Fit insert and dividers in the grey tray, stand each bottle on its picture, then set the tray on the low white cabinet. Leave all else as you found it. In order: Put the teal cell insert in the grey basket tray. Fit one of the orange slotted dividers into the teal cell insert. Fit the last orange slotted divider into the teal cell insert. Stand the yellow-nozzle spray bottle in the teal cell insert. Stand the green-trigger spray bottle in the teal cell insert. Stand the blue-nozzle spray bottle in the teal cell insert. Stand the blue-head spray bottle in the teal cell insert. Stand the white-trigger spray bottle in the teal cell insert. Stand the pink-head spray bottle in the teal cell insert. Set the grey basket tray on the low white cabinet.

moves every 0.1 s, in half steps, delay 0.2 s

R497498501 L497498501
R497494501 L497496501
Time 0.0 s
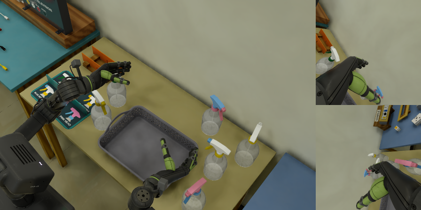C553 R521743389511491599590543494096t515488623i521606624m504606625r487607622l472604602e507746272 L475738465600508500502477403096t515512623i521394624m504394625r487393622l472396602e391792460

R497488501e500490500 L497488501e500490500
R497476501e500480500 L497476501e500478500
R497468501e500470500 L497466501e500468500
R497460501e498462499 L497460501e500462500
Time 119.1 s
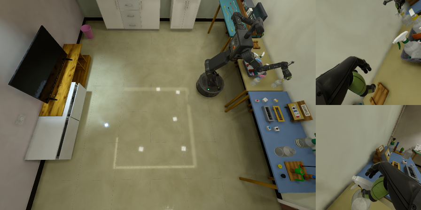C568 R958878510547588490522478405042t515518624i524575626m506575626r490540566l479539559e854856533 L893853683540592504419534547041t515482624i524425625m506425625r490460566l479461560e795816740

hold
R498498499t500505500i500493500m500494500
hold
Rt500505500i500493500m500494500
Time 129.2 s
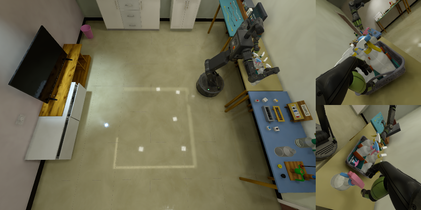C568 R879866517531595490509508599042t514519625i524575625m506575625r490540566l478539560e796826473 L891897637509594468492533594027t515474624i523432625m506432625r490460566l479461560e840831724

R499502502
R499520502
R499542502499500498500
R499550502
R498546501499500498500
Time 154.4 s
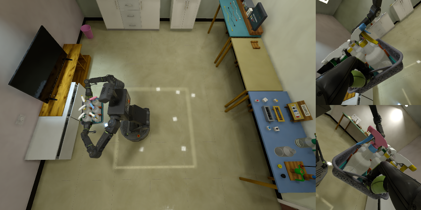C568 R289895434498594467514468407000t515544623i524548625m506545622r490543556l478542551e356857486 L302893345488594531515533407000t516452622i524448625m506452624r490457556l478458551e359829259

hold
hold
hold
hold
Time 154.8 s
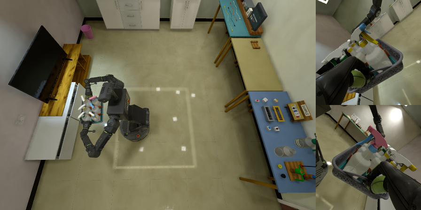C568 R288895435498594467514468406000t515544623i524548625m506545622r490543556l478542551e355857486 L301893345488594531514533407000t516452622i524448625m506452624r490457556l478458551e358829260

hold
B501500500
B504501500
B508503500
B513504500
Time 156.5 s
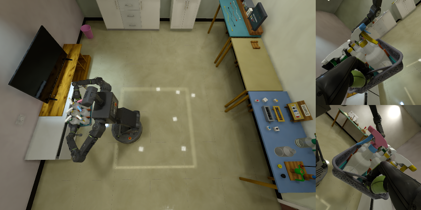C568 R249895423498594467514468406000t515543623i524548625m506545622r490543556l478542551e312857473 L262893333488594531514533407000t516452622i524448625m506452624r490457556l478458551e316829247

B555517501
B557517500
B558517500
B559518500
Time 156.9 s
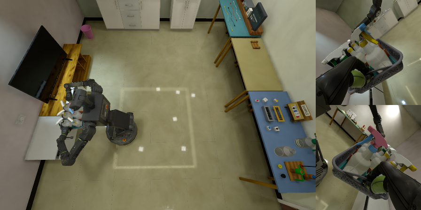C568 R225895415498594467514468407000t515543623i524548625m506545622r490543556l478542551e288857466 L238893326488594531515533407000t516452622i524448625m506452624r490457556l478458551e292829239

B560518501
B560518501
B560518500
B560518500
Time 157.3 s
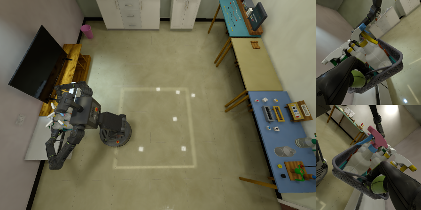C568 R198895407498594467515468407000t515543623i524548625m506545622r490543556l478542551e261857458 L212893317488594531515533407000t516452622i524448625m506452624r490457556l478458551e266829231

B560518501
B559518501
B558518500
B557517500
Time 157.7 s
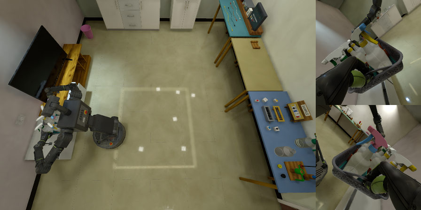C568 R172895399499594467515468407000t515543623i524548625m506545622r490543556l478542551e235857450 L185893309488594531515533407000t516452622i524448625m506452624r490457556l478458551e239829223

B555517500
B552516501
B550515501
B548514500
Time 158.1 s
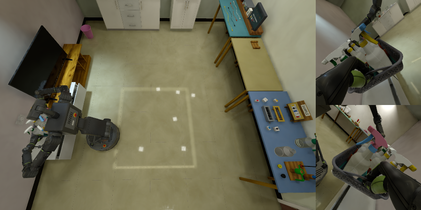C568 R147895391499594467515468407000t515543623i524548625m506545622r490543556l478542551e210857442 L160894301488594531515533407000t516452622i524448625m506452624r490457556l478458551e215829215

B545514500
B542513500
B539512500
B535510500
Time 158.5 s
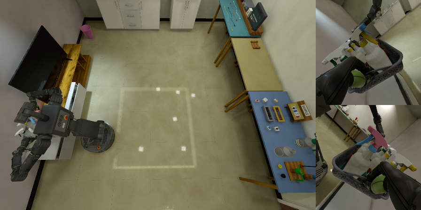C568 R126895384499594467515468407000t515543623i524548625m506545622r490543556l478542551e190857436 L140894295488594531515533407000t516452622i524448625m506452624r490457556l478458551e195829209

B532509501
B528508501
B524508500
B520506500
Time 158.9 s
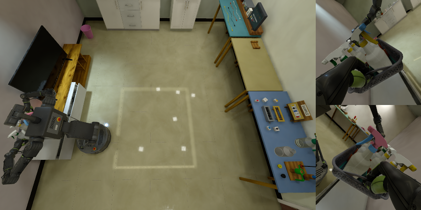C568 R111895380499594467515468407000t515543623i524548625m506545622r490543556l478542551e176857431 L125894290488594531515533407000t516452622i524448625m506452624r490457556l478458551e181829205

B516505500
B511504500
B507502500
hold
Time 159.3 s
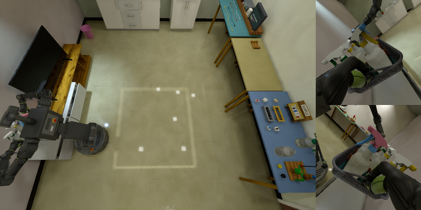C568 R102895377499594467515468407000t515543623i524548625m506545622r490543556l478542551e168857429 L116894287488594531515533407000t516452622i524448625m506452624r490457556l478458551e174829202

hold
hold
hold
hold
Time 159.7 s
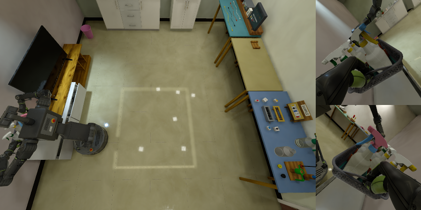C568 R102895377499594467515468407000t515543623i524548625m506545622r490543556l478542551e168857429 L115893287488594531515533407000t516452622i524448625m506452624r490457556l478458551e173829202

hold
R502498499 L502500499
R504504501e498510499 L504504501e498510501
R504514501e498518499 L504512501e498518501
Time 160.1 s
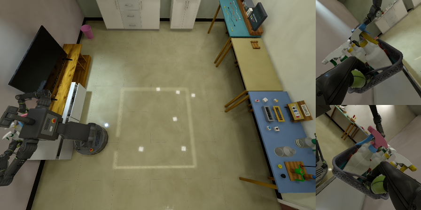C568 R101895377499594467515468407000t515543623i524548625m506545622r490543556l478542551e167857429 L115894287488594531515533407000t516452622i524448625m506452624r490457556l478458551e173829202

R504522501e498526499 L504520499e498526501
R502526499e496532499 L502526499e498532501
R502534499e496538499 L502534499e498540501
R502538499e497542497 L502540499e499544502
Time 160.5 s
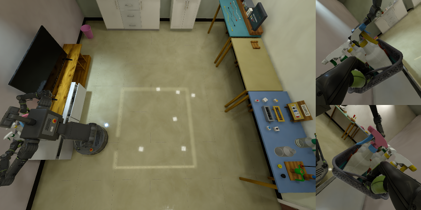C568 R102900377499594467515468407000t515544623i524548625m506545622r490543556l478542551e168863429 L116898287488594531515533407000t516452622i524448625m506452624r490457556l478458551e173835202

R502544499e498544494 L502546499e497546503
R502548499e497544495 L502548499e497546503
R502540499e498542499 L502540499e499544502
R502536501e498540499 L502536499e498544501
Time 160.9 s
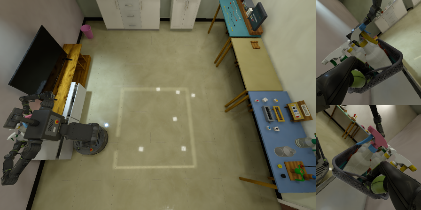C568 R102910377499594467515468407000t515543623i524548625m506545622r490543556l478542551e167872428 L115909287488594531515533407000t516452622i524448625m506452624r490457556l478458551e173845202

R502536501e498540499 L502536499e498542501
R502538499e498540499 L502538499e498542501
R502538499e498542499 L502538499e498542501
R502538501e498542499 L502538499e498542501
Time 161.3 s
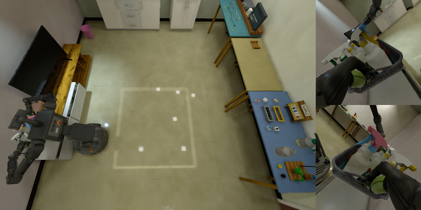C568 R102920377499594467515468407000t515544623i524548625m506545622r490543556l478542551e167882428 L115918287488594531515533407000t516452622i524448625m506452624r490457556l478458551e173854202

R502536501e498540499 L502536499e498540501
R502532499e498538499 L502534499e498540501
R502534499e498538499 L502536499e498540501
R502536499e498540499 L502536499e498540501
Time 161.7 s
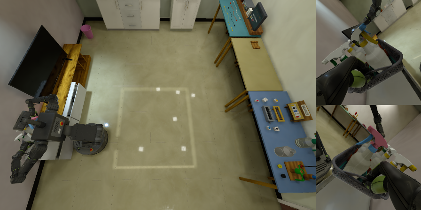C568 R102929377499594467515468407000t515544623i524548625m506545622r490543556l478542551e167891428 L115928287488594531515533407000t516452622i524448625m506452624r490457556l478458551e172863203

R502536499e498540501 L502534499e500540500
R502536501e498540501 L502536499e500542500
R502534501e498540499 L502536501e498540501
R502538499e499540498 L502538501e498540501
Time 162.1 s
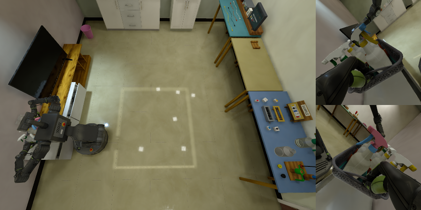C568 R102938377499594467515468407000t515544623i524548625m506545622r490543556l478542551e167900428 L115937287488594531515533407000t516452622i524448625m506452624r490457556l478458551e173873202

R502536499e498540499 L502536499e500540500
R502536499e498540499 L502536499e500542500
R502534499e498540501 L502534499e500540500
R502538499e498542501 L502538499e498542501
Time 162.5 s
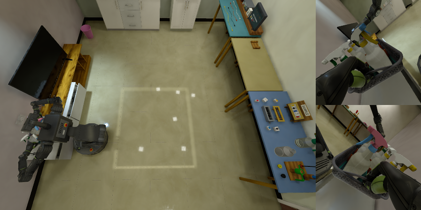C568 R102947377499594467515468407000t515544623i524548625m506545622r490543556l478542551e167909428 L116946287488594531515533407000t516452622i524448625m506452624r490457556l478458551e173882203

R502538499e498542501 L500538500e498542501
R500540500e499542498 L500540500e498542501
R501536502e499540498 L502536499e500540500
R502534501t504534480i490474484e500538500 L502534499e500538500
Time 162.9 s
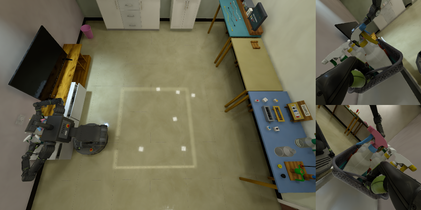C568 R102956377499594467515468407000t515543623i524548625m506545622r490543556l478542551e167918428 L115955287488594531515533407000t516452622i524448625m506452624r490457556l478458551e172891203

R502532499e500538500 L502534499e500538500
R502536499e500540500 L502536499e500540500
R502538499e500540500 L502538499e500542500
R502536501e500540500 L502536499e500540500
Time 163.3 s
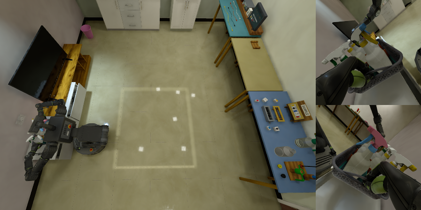C568 R102965377499594467515468407000t515543623i524548625m506545622r490543556l478542551e167927428 L116964287488594531515533407000t516452622i524448625m506452624r490457556l478458551e172900203

R501532502e500538500 L500532500e500538500
R502528499e499536502 L500528500e499534498
R502522499e499532502 L502522499e499530498
R502512499e498522501 L502514499e501520498
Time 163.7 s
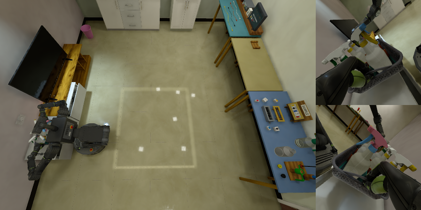C568 R102974377499594467515468407000t515543623i524548625m506545622r490543556l478542551e167936428 L115972287488594531515533407000t516452622i524448625m506452624r490457556l478458551e172909202

R500504500e498512501 L502506499e501512502
Le500504500
hold
hold
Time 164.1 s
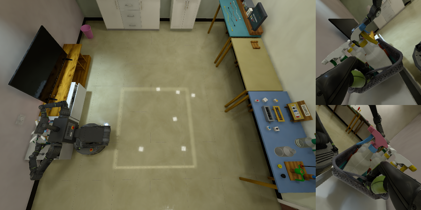C568 R102977377499594467515468407000t515543623i524548625m506545622r490543556l478542551e167939429 L116976287488594531515533407000t516452622i524448625m506452624r490457556l478458551e173912202

hold
R498502499 L493502498500502500500
R493506496500502500500 L484506496
R488508493500504500500 L473510493500504500500
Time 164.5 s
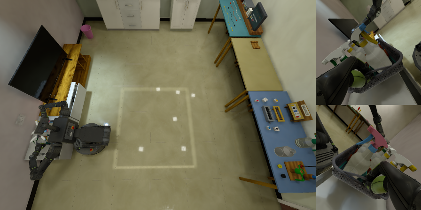C568 R101977377499594467515468407000t515544623i524548625m506545622r490543556l478542551e167939428 L115976287488594531515533407000t516452622i524448625m506452624r490457556l478458551e172912203

R483512492500506500500 L464512491500506500500
R478516489500506500500 L457518487499508498500
R474520486501508498500 L450522484499508498500
R471522483501508498500 L441524483499508498500e461522540
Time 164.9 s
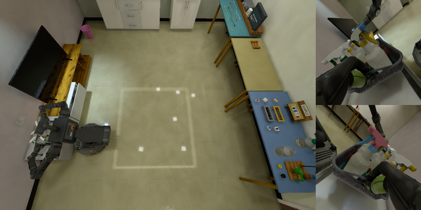C568 R098980375498594467511467406000t515543623i524548625m506545622r490543556l478542551e164940425 L109979285490594532512533406000t516452622i524448625m506452624r490457556l478458551e168916207

R471524483500508500500 L439526481499508498500e451524550
R471524485500508500500 L442524485500510500500
R475524486502508499500 L451524488500508500500
R482526488500506500500 L462528491500506500500
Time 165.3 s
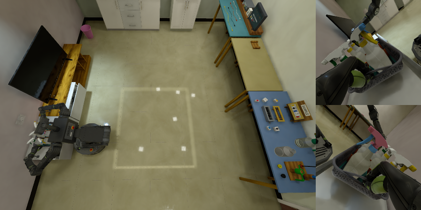C568 R091986372498595468505468405000t515543623i524548625m506545622r490543556l478542551e160941419 L096985281494594533506533406000t516452622i524448625m506452624r490457556l478458551e159922217

R487528491500504500500 L474530495500504500500
R495524495 L487526497
R499518496501500502500 L496520501
R501508498 L501508502
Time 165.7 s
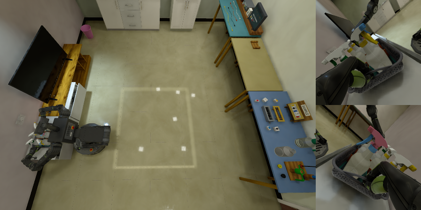C568 R087993370497595468500468405000t515543623i524548625m506544622r490543556l478542551e157942414 L088992279495594533503534406000t516452622i524448625m506452624r490457556l478458551e153927226

hold
hold
hold
R502498499 L502500501
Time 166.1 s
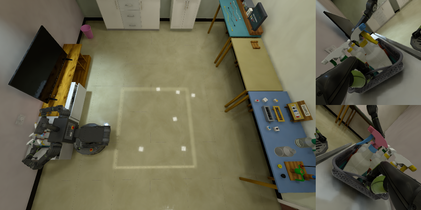C568 R087996369497595468500468405000t515543623i524548625m506544622r490543556l478542551e157943413 L088995278495594533503533406000t516452622i524448625m506452624r490457556l478458551e153928227

R502504499 L502504501e500516508
R502506499 L502506501e501520510
R501506498 L502506501e498516509
R502506499 L501506502e496510509
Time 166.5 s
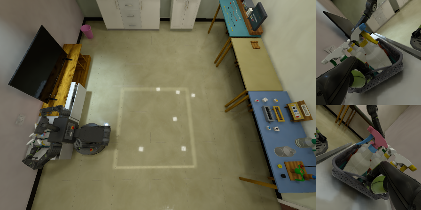C568 R087997369497595468500468405000t515543623i524548625m506544622r490543556l478542551e157943412 L088996278495594533503533406000t516452622i524448625m506452624r490457556l478458551e154930228

R502506499 L501506502500500500500e494504510
R501506498 L502506501
R501506498 L502506501
R502506499 L501506502
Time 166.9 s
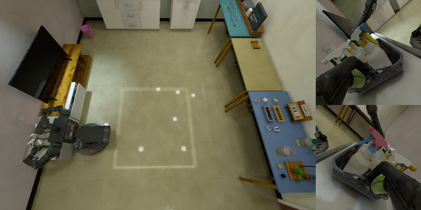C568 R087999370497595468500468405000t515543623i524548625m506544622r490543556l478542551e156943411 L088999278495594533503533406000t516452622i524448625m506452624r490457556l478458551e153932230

R502494499 L502494499
Rt504534481 L502492501i494519490
hold
hold
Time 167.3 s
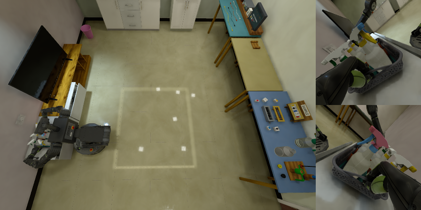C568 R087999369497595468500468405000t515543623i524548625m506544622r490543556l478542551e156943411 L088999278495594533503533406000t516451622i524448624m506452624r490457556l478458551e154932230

hold
hold
R502500499 L501500502
R502506499t503527487i493480489m499490493 L501506502t504472483i495515493m498514491
R502506499t501509497i498493497m500496498 Lt501490495i498505498m499505497
